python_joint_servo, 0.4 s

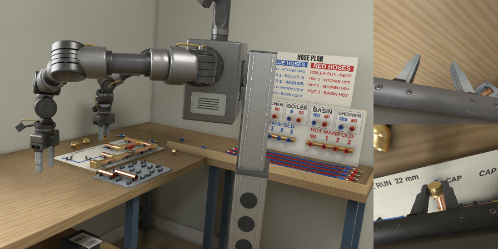R joints 88 23 -126 57 -57 18 -32, 635 -334 47, 0 0 -100, -33 -94 0, 27. L joints 91 29 -114 81 -67 5 -36, 580 278 92, 0 0 -100, 2 -100 0, 60. Torso joints 776. Base. Camera -145 1444 542, 20 -96 -20, -97 -21 7
right.servo_j([1.538, 0.406, -2.197, 0.988, -1.002, 0.310, -0.554])
right.gripper.move(0.027)
left.servo_j([1.597, 0.512, -1.994, 1.420, -1.165, 0.081, -0.629])
left.gripper.move(0.060)
torso.move(0.776)
base.move(0.000, 0.000, 0.000)

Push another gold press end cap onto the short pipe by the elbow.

right.servo_j([1.502, 0.390, -2.204, 0.944, -0.979, 0.316, -0.563])
right.gripper.move(0.000)
